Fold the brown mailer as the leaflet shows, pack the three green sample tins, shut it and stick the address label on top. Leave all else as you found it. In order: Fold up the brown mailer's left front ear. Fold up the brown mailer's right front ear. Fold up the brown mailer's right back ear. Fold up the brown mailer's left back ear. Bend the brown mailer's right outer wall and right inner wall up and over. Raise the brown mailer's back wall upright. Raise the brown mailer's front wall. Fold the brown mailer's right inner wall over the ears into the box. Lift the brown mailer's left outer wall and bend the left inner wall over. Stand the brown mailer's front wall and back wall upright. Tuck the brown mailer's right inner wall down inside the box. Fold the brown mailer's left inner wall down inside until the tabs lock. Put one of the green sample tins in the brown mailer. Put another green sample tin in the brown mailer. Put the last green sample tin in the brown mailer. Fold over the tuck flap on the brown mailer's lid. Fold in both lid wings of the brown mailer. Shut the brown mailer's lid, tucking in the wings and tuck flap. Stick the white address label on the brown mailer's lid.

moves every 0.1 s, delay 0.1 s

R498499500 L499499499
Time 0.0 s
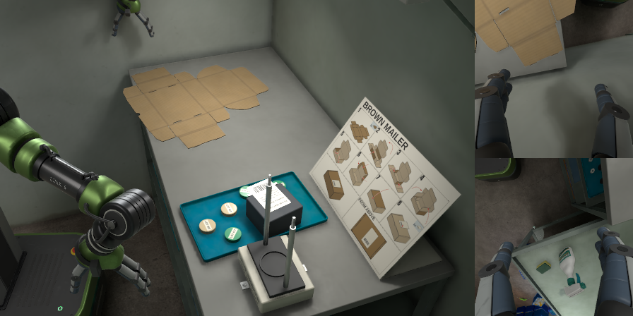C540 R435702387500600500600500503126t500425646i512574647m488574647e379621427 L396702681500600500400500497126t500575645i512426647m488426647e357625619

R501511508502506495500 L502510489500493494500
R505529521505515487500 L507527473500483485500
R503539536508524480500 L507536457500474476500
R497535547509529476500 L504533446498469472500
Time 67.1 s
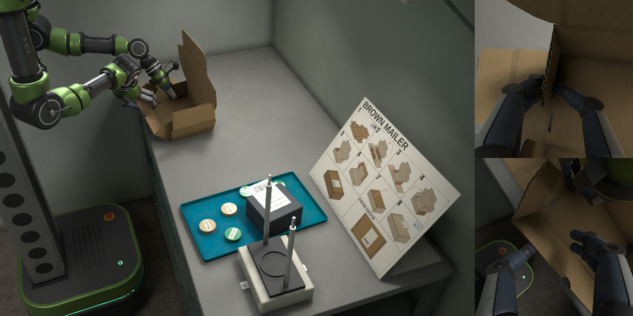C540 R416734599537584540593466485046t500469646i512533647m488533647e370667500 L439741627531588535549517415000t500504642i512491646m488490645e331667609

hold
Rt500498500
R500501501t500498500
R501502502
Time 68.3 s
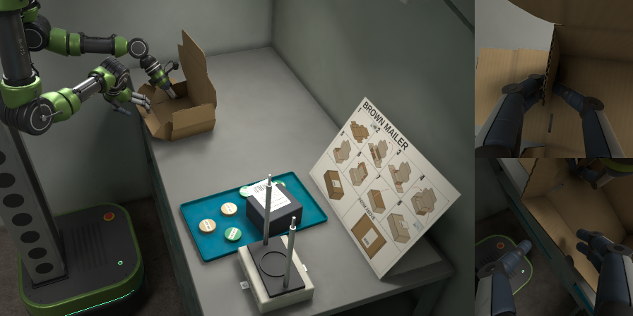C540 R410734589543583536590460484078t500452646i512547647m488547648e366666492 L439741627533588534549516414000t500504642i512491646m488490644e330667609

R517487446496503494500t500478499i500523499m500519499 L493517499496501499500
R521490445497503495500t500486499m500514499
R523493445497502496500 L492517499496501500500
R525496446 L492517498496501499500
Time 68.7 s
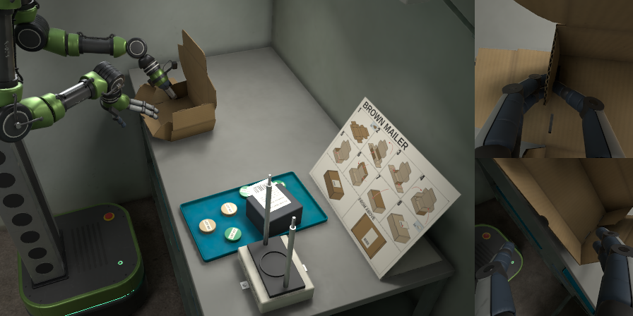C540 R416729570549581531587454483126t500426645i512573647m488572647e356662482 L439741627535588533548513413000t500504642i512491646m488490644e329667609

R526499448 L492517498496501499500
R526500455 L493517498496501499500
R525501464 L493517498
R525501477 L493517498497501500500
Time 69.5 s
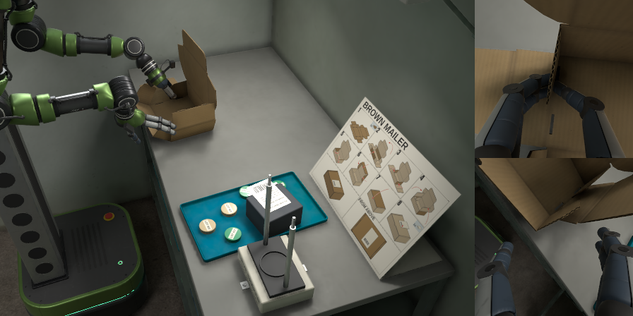C540 R433729550551581530586452483126t500425645i512574646m488574647e343661492 L438741627541587529547507412000t500505643i512492646m488490644e327667609

R514501507
R505500503
hold
hold
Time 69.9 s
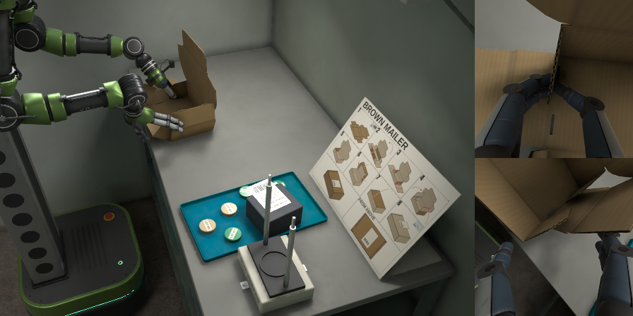C540 R438729552551581529586452483126t500425645i512574646m488574647e349663495 L438741628542587528547506412000t500505643i512492646m488491644e327667608

R503497520504508499500 L493515497
R504494540507517499500 L493514497
R503490553503525502500
R501488556497529507500
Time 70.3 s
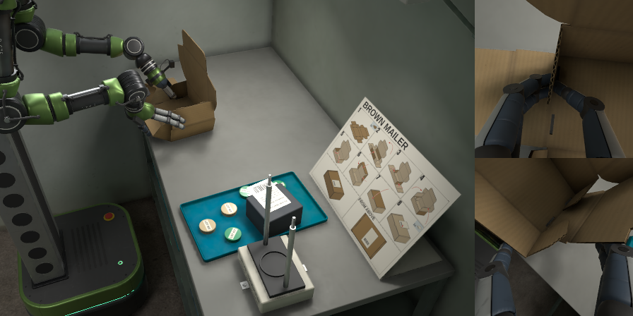C540 R439728559555579526583452471126t500425645i512574646m488574647e351664494 L438741627542587528547506412000t500505643i512492646m488490644e327667608

R498489555493529511500
R495492553492526512500
R491498548495520512500
R489502543499514512500
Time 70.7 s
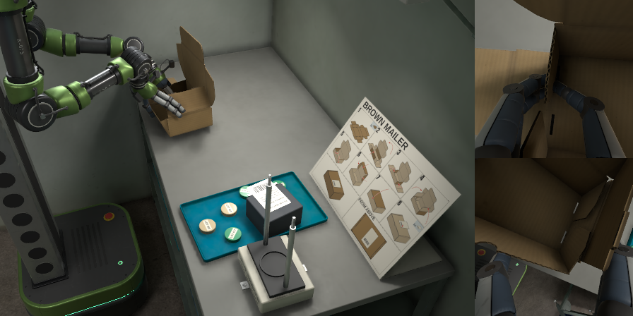C540 R438725577550586503575458449126t500425645i512575646m488574647e366667499 L438741628542587528547506412000t500505643i512491646m488491644e327667608

R488507538503510514500
R489511536506506517500t500499500i500489505m500493503 L494514497
R492515531508504520500t500498500i500484508m500485507
R497517523508504522500i500483507m500479509
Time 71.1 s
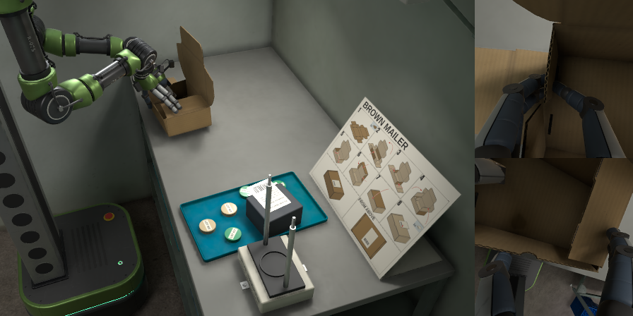C540 R433727588536593499574471439126t500427646i512581643m488585642e374667508 L438741628542586528547506412000t500504643i512491646m488490644e327667608

R503519509508504522500t500497499i500488505m500484506
R507520498508504521500i500498501m500484506
R510519489508503517500i500504499m500487505
R512518483508502513500i500505498
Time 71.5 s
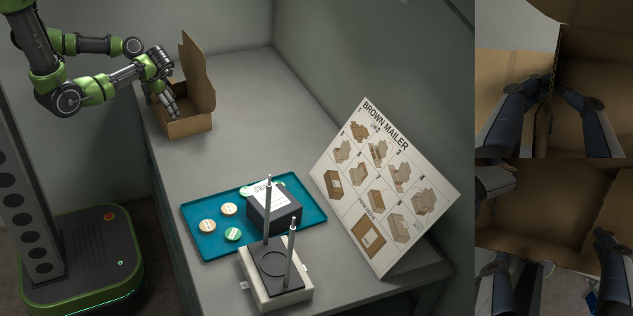C540 R433733591512599507576495435126t500423645i512569649m488569648e380667514 L438741628542586528547506412000t500505643i512492646m488490644e327667608

R512517482507501509500i500504498m500497501
R510516484506501507500t500503501m500502499
R507517488504500505500t500504501m500506498
R505518492t500505502m500508498
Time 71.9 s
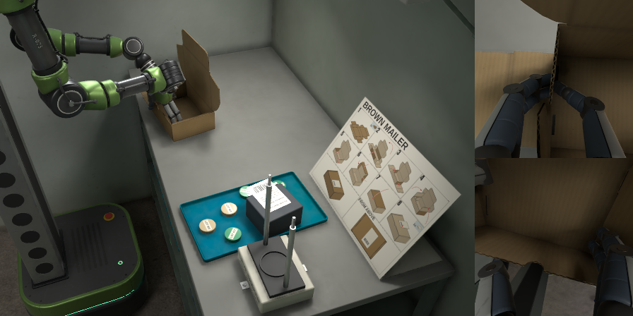C540 R436738587502599514575508434126t500422644i512573647m488564650e382667514 L438741627542586528547505412000t500505643i512492646m488492644e326667608

R504514495m500508498
Rt500504502m500509497
R502511496501501502500m500511496
Rm500513495
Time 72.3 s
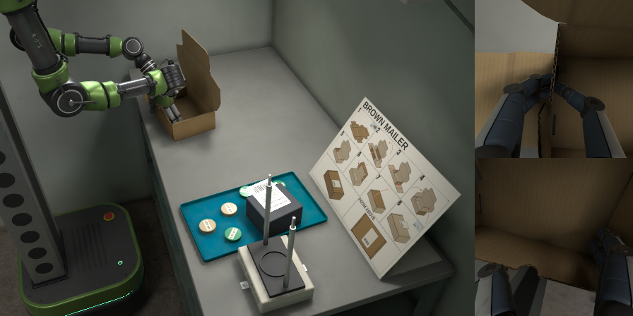C540 R436740586502599514575508434126t500424645i512573647m488565649e383666515 L438741627542586527547505412000t500506643i512492646m488492644e327667608

Rm500515495
Rm500516494
R501512496m500517494 L496511499t500487494i500512495m500510497
R499516496m500518493 L498506499t500499500i500501500m500501500
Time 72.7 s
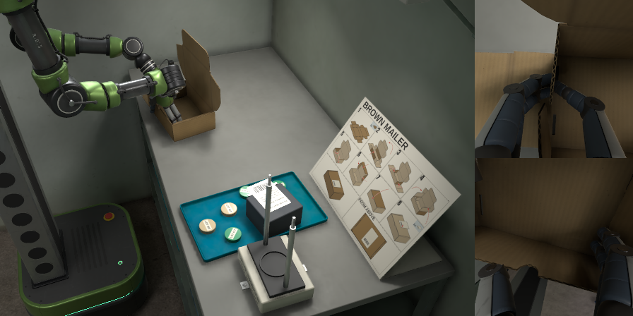C540 R436740586501599515575509434126t500425646i512574647m488567649e383667515 L438741627542586527547505412000t500506643i512492646m488492644e327667608

R497521496m500519493 L500501500t500501500i500499500m500499500
R495525495m500519492 L502496501t500502500i500497500m500497500
R495525494m500517492 L502484501t500503499i500496500m500496500
R496520494 L501468498t500509500i500490500m500492500
